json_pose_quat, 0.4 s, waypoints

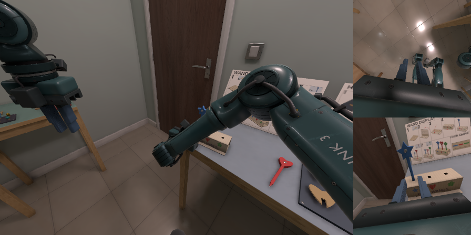R 552 -77 88, 81 -56 -15, -57 -82 0, 30. L 369 280 232, 1 0 -100, 0 -100 0, 23. Base. Head 0 32. Camera 119 1 417, 85 1 -53, 1 -100 0
{"right": {"position": [0.552, -0.077, 0.088], "rotation": [0.195, 0.725, -0.226, 0.621], "gripper": 0.030}, "left": {"position": [0.369, 0.280, 0.232], "rotation": [0.002, -1.000, 0.000, -0.006], "gripper": 0.023}, "base": [0.000, 0.000, 0.000], "head": [0.008, 0.558]}

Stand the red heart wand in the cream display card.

{"right": {"position": [0.533, -0.130, 0.107], "rotation": [0.104, 0.816, -0.272, 0.500]}}
